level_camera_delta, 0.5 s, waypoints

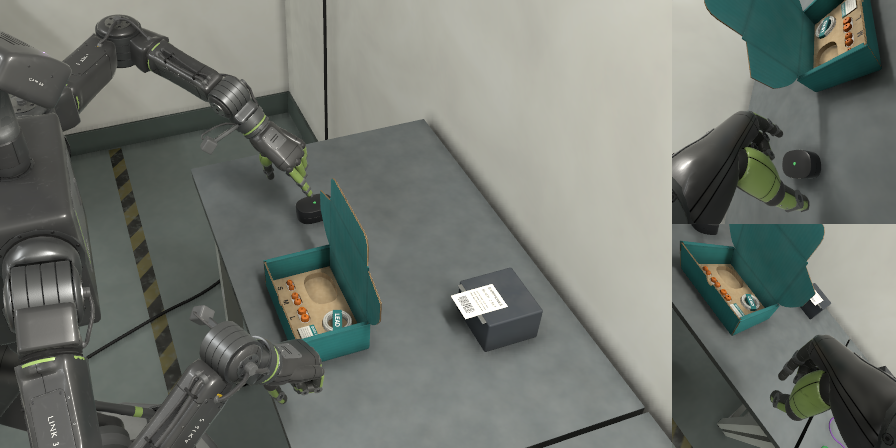R -76 1032 757, -1 100 0, 75 1 67, 7, tips 15 31 124, 15 62 125, 6 44 74, -10 40 66, -21 39 59. L -102 1056 1296, 17 96 22, -81 1 58, 60, tips 15 4 125, 15 -98 126, 6 -44 74, -10 -40 66, -21 -39 60. Base. Camera 1165, 0 67 74, 100 0 0

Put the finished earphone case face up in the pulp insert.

R498499472500494499499t500500500i500500500m500500500r500500500l500500500 L510508506507540490499t500500500i500500500m500500500r500500500l501500500 B500500500
